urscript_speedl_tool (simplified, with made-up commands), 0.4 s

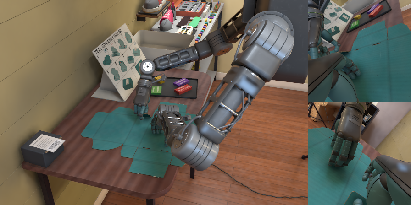R -60 859 1228, -3 99 -10, -25 -11 -96, 27, tips 16 19 106, 16 77 108, 6 44 74, -10 41 66. L 24 883 1110, 0 100 1, 29 1 -96, 74, tips 15 -5 125, 21 -94 125, 4 -95 126, -12 -94 122. Base. Camera 1741, -1 54 84, 100 2 0

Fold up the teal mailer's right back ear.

right: speedl(in_tool([-0.002, 0.027, 0.089, 0.00, 0.00, 0.00]), a=5)
right: rq_move(176)
right: set_thumb([-0.001, -0.009, 0.002])
right: set_index([0.000, 0.000, 0.000])
right: set_middle([0.000, 0.000, 0.000])
right: set_ring([0.000, 0.000, 0.000])
left: speedl(in_tool([0.000, 0.000, 0.000, 0.00, 0.00, 0.00]), a=5)
left: rq_move(57)
left: set_thumb([0.001, 0.008, -0.001])
left: set_index([0.000, 0.000, 0.000])
left: set_middle([0.000, 0.000, 0.000])
left: set_ring([0.000, 0.000, 0.000])
set_base([0.000, 0.000, 0.000])
